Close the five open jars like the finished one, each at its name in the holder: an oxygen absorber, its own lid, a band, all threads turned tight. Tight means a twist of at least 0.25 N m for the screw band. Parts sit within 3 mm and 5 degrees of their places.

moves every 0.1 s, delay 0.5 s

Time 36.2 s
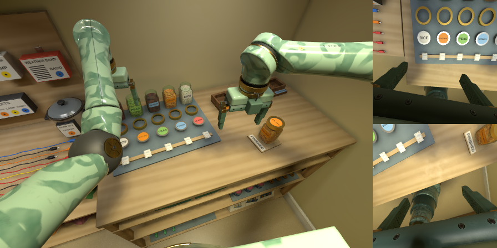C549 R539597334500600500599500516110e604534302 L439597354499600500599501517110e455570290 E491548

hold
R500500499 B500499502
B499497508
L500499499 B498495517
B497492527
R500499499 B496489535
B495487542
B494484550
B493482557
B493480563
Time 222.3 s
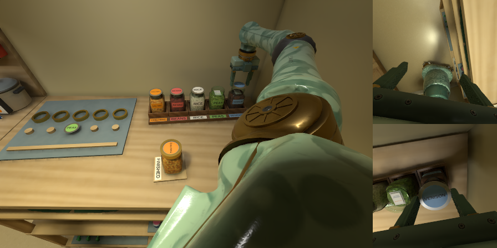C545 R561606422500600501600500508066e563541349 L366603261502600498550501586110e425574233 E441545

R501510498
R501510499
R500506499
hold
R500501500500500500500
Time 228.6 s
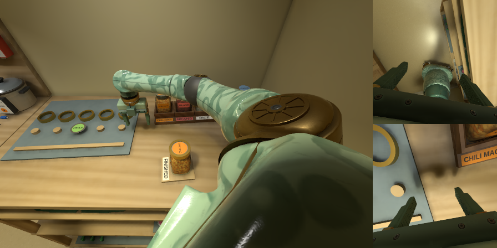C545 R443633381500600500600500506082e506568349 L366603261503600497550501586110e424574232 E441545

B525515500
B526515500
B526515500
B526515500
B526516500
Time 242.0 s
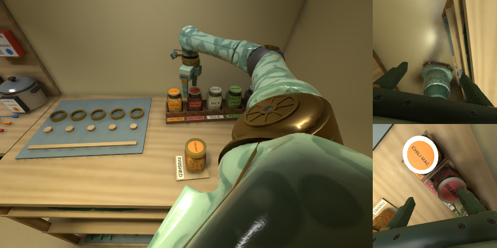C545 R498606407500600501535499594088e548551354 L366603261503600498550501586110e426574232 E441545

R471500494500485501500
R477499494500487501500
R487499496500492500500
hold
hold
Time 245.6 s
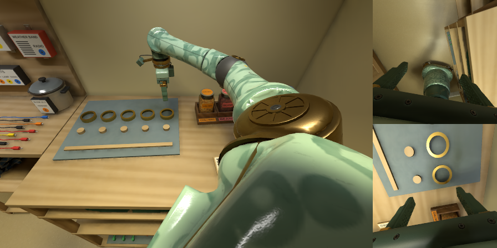C545 R474606401500600500490500599088e530557356 L366603261503600498550501586110e426574232 E441545

B528516500
B529516500
B529516500
B529516500
B529516500
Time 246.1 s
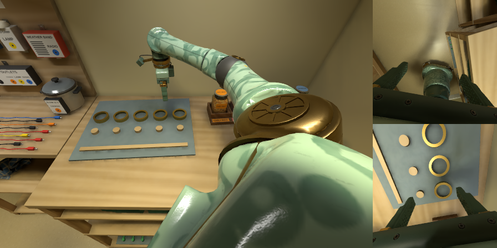C545 R474606401500600500490500599088e530557356 L366603261503600498550501586110e426574232 E441545

B529516500
B528516500
B528515500
B528515500
B528515500
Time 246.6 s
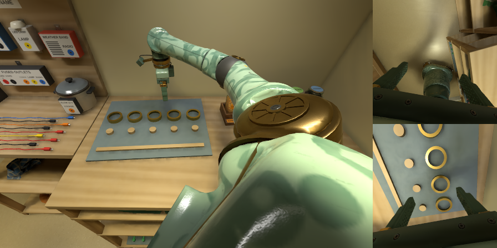C545 R474606401500600500490500599088e530557356 L366603261503600498550501586110e426574232 E441545

B527515500
B527515500
B526514500
B525513500
B524513500
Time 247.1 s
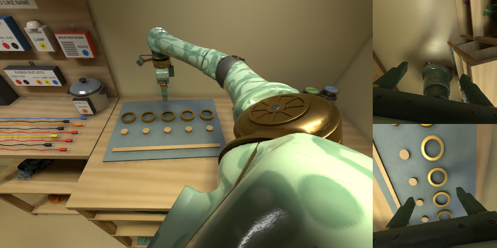C545 R474606401500600500490500599088e530557356 L366603261503600498550501586110e425574232 E441545

B524513499
B523513499
B522512500
B521512500
B520511500
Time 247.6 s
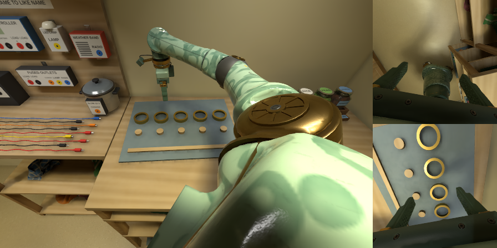C545 R474606401500600500490500599088e530557356 L366603261503600498550501586110e426574232 E441545

B519511500
B518510500
B517509500
B515508500
B514508500
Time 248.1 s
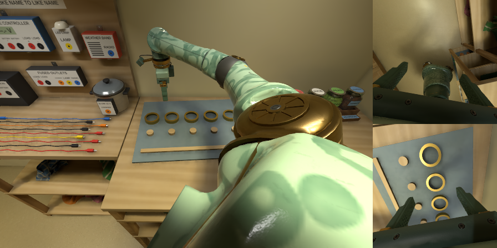C545 R474606401500600500490500599088e530557356 L366603261503600498550501586110e426574232 E441545

B513507500
B512506500
B510506500
B509505500
B508504500
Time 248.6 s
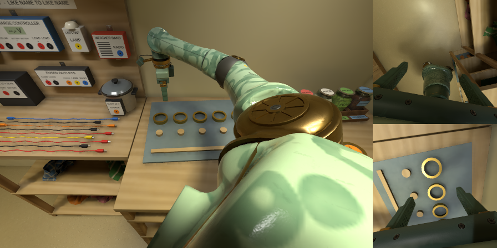C545 R474606401500600500490500599088e530557356 L366603261503600498550501586110e425574232 E441545

B506503500
B505503500
B503502500
B502501500
hold
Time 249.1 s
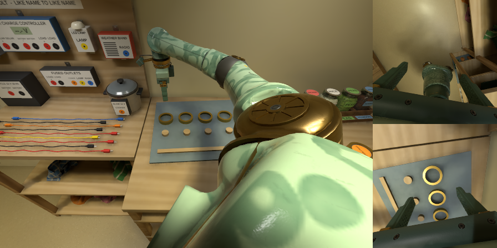C545 R474606401500600500490500599088e530557356 L366603261503600498550501586110e426574233 E441545

hold
hold
hold
R500509499
R500521499
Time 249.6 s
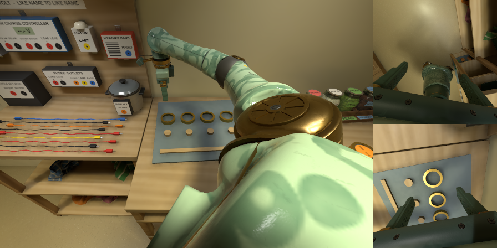C545 R474606401500600500490500599088e530557356 L366603261503600498550501586110e426574232 E441545

R501533498
R501539498
R500542497
R500540498
R500532498500500500500
R500522499
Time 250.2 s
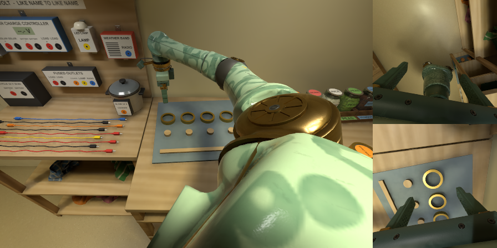C545 R474612401500600500490500599088e530560355 L366603261503600498550501586110e426574232 E441545

R501510499
hold
hold
R500499500
hold
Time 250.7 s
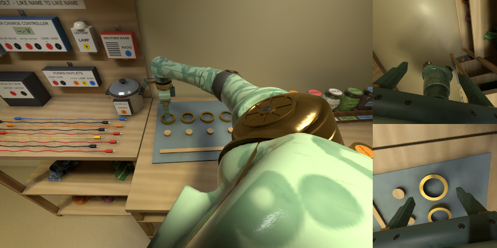C545 R474632400500600500490500599088e528568353 L366603261503600498550501586110e426574232 E441545

hold
Re501493502
R500500499e501487504
Re501485505
Re500486505
R501499499499500500500e499486504
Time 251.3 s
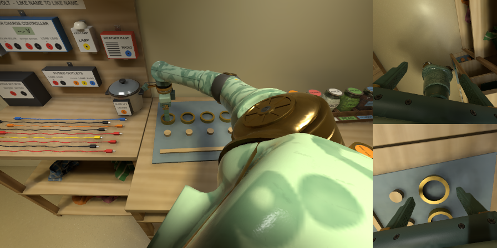C545 R474634400500600500490500599088e528568353 L366603261503600498550501586110e426574232 E441545

Re499487503
Re498487503
Re497487503
R501500500e496487503
Re497490502
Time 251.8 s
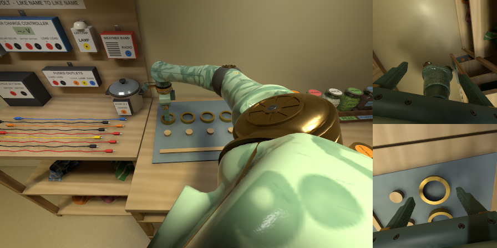C545 R474634400500600501490499599088e528561355 L366603261503600497550501586110e426574232 E441545

hold
hold
R500500499
R500505499
R500511499
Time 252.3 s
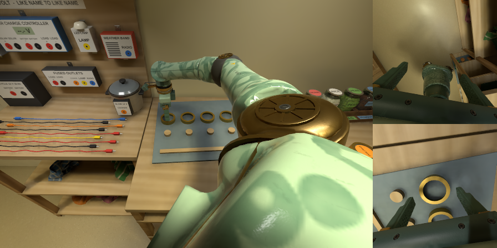C545 R474634400500600500490500599088e526554356 L366603261503600498550501586110e426574232 E441545

R500514499
R500513499
R500511499
R500509499
R500505499
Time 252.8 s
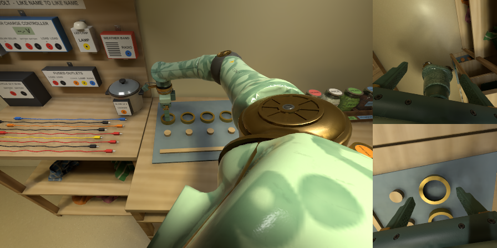C545 R474635400500600500490500599088e526555356 L366603261503600498550501586110e426574232 E441545

R500501500
hold
hold
R500500499500500501479
hold
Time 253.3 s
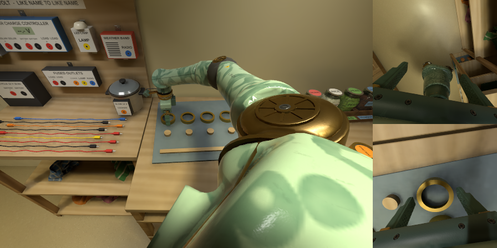C545 R474642400500600500490500599088e524558355 L366603261503600498550501586110e426574232 E441545

hold
R501499500
hold
hold
hold
R501489500500496499500
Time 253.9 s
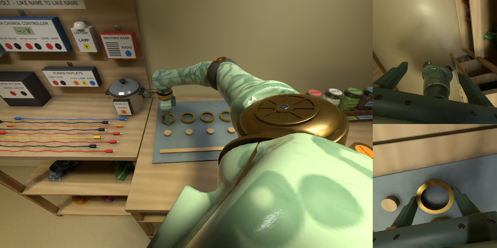C545 R474642400499600500490500599073e524558355 L366603261503600498550501586110e426574232 E441545

R503480500500492499500
R512478501500488500500
R522482503499484500500
R528484505499483500500
R529485505499483500500
R529486504500482500500
R529486504500482500500
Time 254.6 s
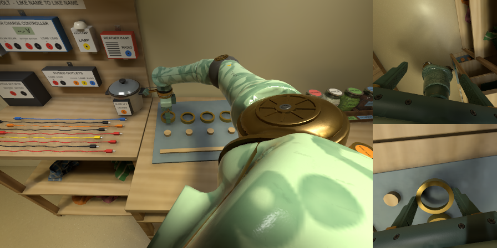C545 R475637400500600500482500598073e528555356 L366603261503600498550501586110e426574232 E441545

R530485505500482500500
R530485505499483500500
R529486504499483500500
R529486504499482500500
R529486504500482500500
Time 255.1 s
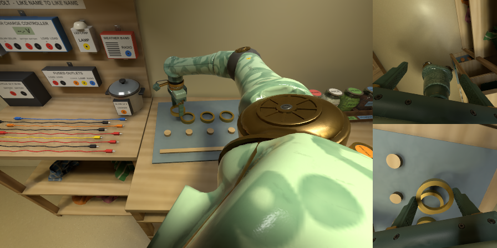C545 R490628403500600500451500587073e542550356 L366603261503600498550501586110e426574232 E441545

R529485505500482500500
R529485505500482500500
R529485505500483500500
R529486504500483500500
R530485504500482500500
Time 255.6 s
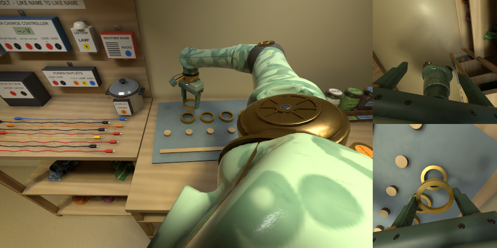C545 R505621405500600500425500566073e553546353 L366603261503600498550501586110e426574232 E441545

R530485505500482500500
R529485505499482500500
R528486505499482500500
R529486505500483500500
R526487504500485500500
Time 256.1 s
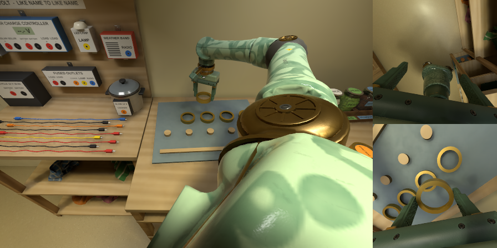C545 R521613408500600500408500538073e563542350 L366603261503600498550501586110e426574232 E441545

R521489503500487500500
R512494501500492500500
R504498500
R500499500
hold
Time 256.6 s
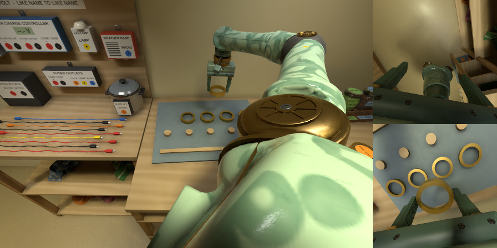C545 R537605411500600500400500507073e569539346 L366603261503600498550501586110e426574232 E441545

hold
B497499500
B493496500
B488493500
B483490500
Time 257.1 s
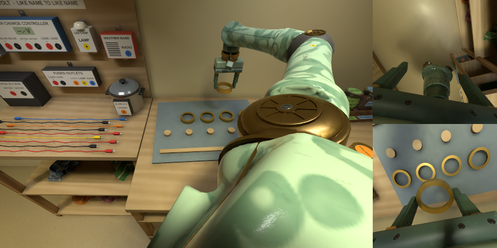C545 R541603412500600500400500497073e570539346 L366603261503600498550501586110e426574232 E441545

B477487500
B473484500
B469482500
B466480500
B464479500
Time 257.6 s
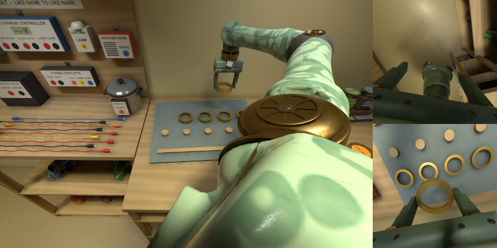C545 R541603412500600500400500497073e570539346 L366603261503600498550501586110e426574232 E441545

B461477500
B460477500
B459476500
B458476500
B458476500
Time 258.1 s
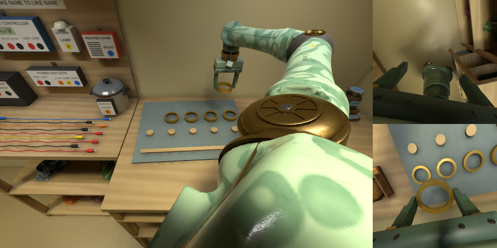C545 R541603412500600500400500497073e570539346 L366603261503600498550501586110e426574232 E441545

B459477500
B461477500
B464478500
B467481500
B470483500
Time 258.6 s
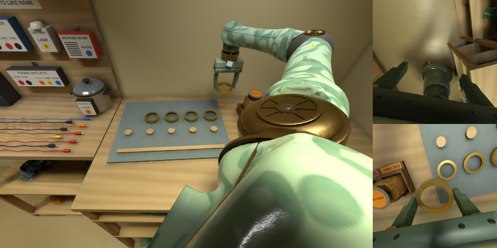C545 R541603412500600500400500497073e570539346 L366603261503600498550501586110e425574232 E441545

B474485500
B479488500
B483491500
B489493500
B494496500
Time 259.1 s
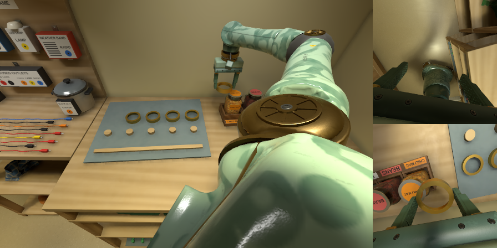C545 R541603412500600500400500497073e569539346 L366603261502600498550501586110e425574232 E441545

hold
hold
hold
hold
hold
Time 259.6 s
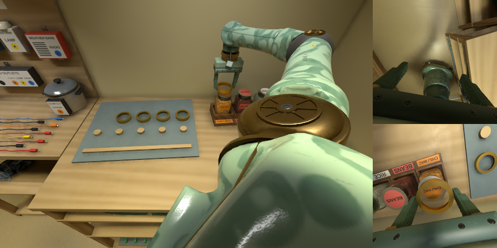C545 R541603412500600500400500497073e569539346 L366603261502600498550501586110e425574232 E441545

R503505495507500499500
R505510490513500499500
R504511490510500500500
R502509496
R500506502
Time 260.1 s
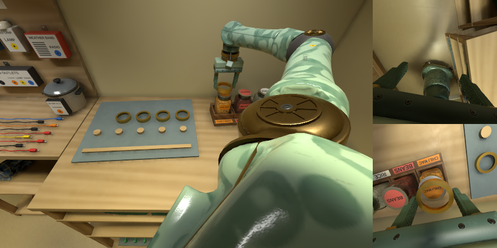C545 R541603412500600500400500497073e570539346 L366603261503600498550501586110e425574232 E441545

R500503504
R501501503499500500500
R501502504497500500500
R501503503493500500500
R500504501489500501500
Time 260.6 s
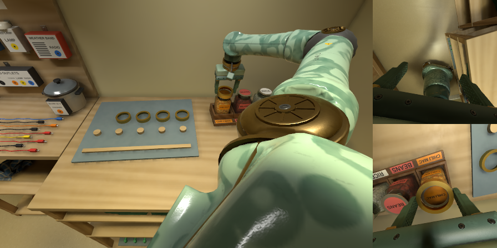C545 R542608409501599513400501497073e576536341 L366603261503600498550501586110e425574232 E441545

R500503499492500501504
R500503497497500500504
hold
hold
hold
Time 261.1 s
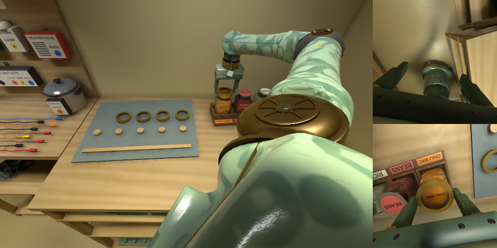C545 R542610411500600503400500497073e571539345 L366603261503600498550501586110e426574233 E441545

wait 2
R500502500500521499500
R500502500500542499500
R500503500501550499500
R500502500501551499500
R501502500500552499500
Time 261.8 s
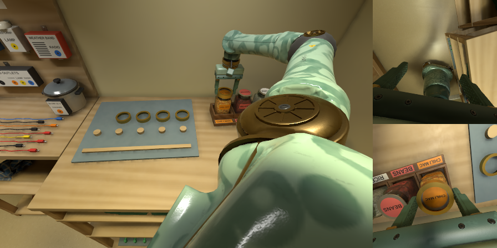C545 R542610410499600500400499497073e571539345 L366603261503600498550501586110e425574233 E441545

R501502500500552499500
R501502500500552499500
R502502499500552499500
R501502499500552499500
R502502499499551499500
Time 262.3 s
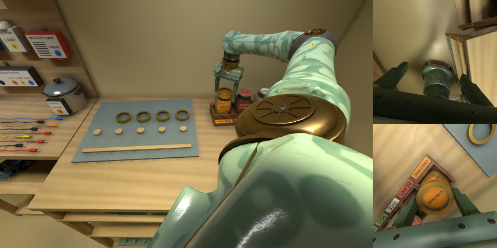C545 R542610410499600501426499567073e571538345 L366603261503600498550501586110e426574233 E441545

R502502498499551499500
R501502498500552499500e501502500
R501502498500552499500
R501502498500552500500
R501502498500552500500
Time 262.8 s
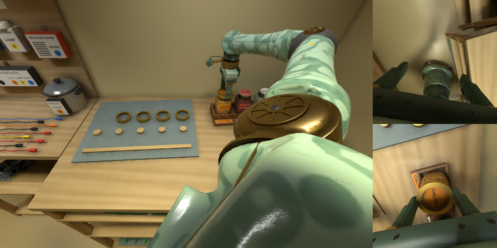C545 R542610411500600501512499599073e570538346 L366603261503600498550501586110e426574232 E441545

R500501499500551499500
R500501499500551499500
R501501499500551499500
R501501498500552499500
R501501498500552499500
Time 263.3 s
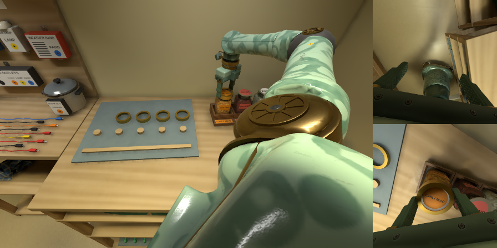C545 R542610411500600501588500547073e570537346 L366603261503600498550501586110e426574232 E441545

R500500498500552499500
R500500499500552498500
R500500499500552498500e500502500
R501500499500551499500
R500500498500551500500
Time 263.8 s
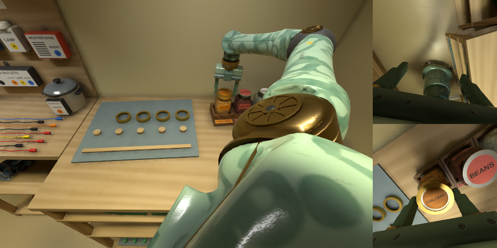C545 R542611410499600500590501456072e570537346 L366603261503600498550501586110e425574232 E441545

R500500498500548499500
R500500499500530499500
R500500499499511500513
hold
hold
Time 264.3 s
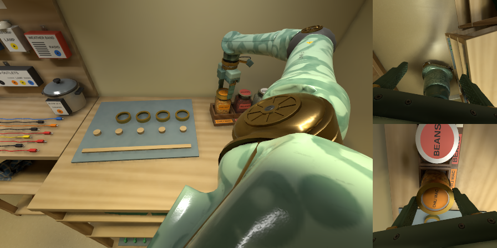C545 R542611411500600500516500401072e570537346 L366603261503600498550501586110e425574232 E441545

hold
hold
hold
R500499500500477500500
R500499500500455501500
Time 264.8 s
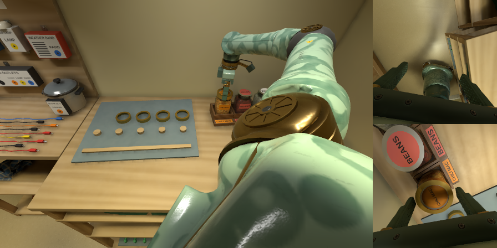C545 R542611410500600500479500402085e569537346 L366603261503600498550501586110e425574232 E441545

R500499499500447501500
R501499499500447501500
R501500500499446500500
R500500500499446500500
R499500500499446501500
R500499500500446501500
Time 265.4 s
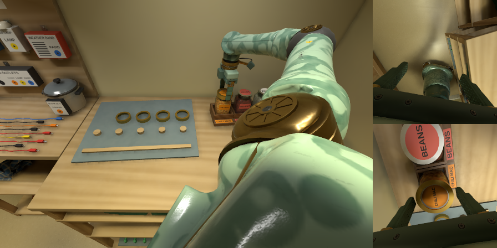C545 R542611410500600500531500405085e570536346 L366603261503600498550501586110e425574232 E441545

R501499499500446501500e503504500
R501499499499446500500
R500500500499446501500
R500500500499446500500
R500499500500446501500
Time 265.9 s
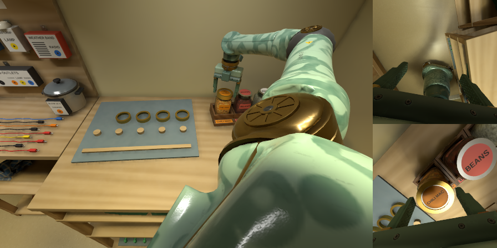C545 R542611410500600500597500475085e569537346 L366603261503600498550501586110e426574232 E441545

R500499500500446501500
R501500500500447501500
R500500499500447500500
R500499499500446500500
R500499500499446500500
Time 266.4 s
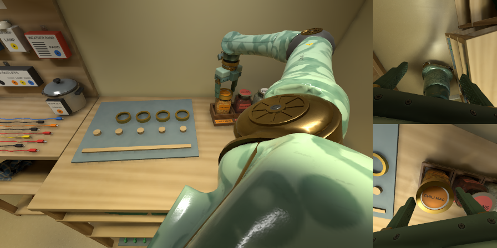C545 R542611410500600500573500568085e570538346 L366603261503600498550501586110e426574232 E441545

R501500500499447501500
R501500500499446501500
R501499500500446501500
R500499499500447501500
R500500499500447500500
